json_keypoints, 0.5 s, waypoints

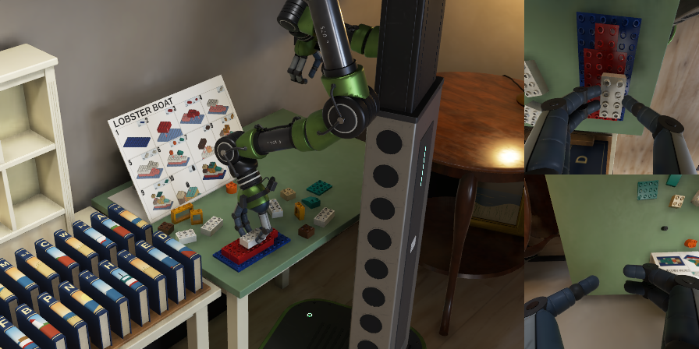R 261 -305 995, 0 0 -100, 26 97 0, 30, tips 0 -24 130, 12 23 131, -12 23 131. L 181 232 802, 3 -1 -100, -94 33 -4, 27, tips 0 23 145, 12 -22 146, -12 -22 146. Base. Camera -534 1718 1967, 36 -78 -51, -91 -42 1
{"right": {"points": [260.7, -304.8, 1115.3, 254.2, -329.2, 995.4, 266.9, -281.1, 995.2], "thumb": [0.0, -24.2, 129.5], "index": [11.5, 22.6, 130.8], "middle": [-11.5, 22.8, 130.6]}, "left": {"points": [176.8, 233.5, 921.7, 158.5, 239.6, 800.9, 203.1, 223.8, 802.6], "thumb": [0.0, 22.6, 144.7], "index": [11.5, -21.9, 146.5], "middle": [-11.5, -21.9, 146.4]}, "base": [0.0, 0.0, 0.000]}

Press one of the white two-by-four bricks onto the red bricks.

{"right": {"points": [261.3, -304.7, 1115.4, 254.4, -329.4, 995.5, 266.6, -280.5, 995.3], "index": [11.5, 22.5, 131.1], "middle": [-11.5, 22.6, 130.5]}, "left": {"points": [177.8, 235.5, 917.7, 167.0, 239.6, 797.2, 196.6, 229.1, 798.3], "thumb": [0.0, 3.6, 137.7], "index": [11.5, -5.9, 140.5], "middle": [-11.5, -5.9, 140.4]}, "base": [-0.3, 0.1, 0.000]}
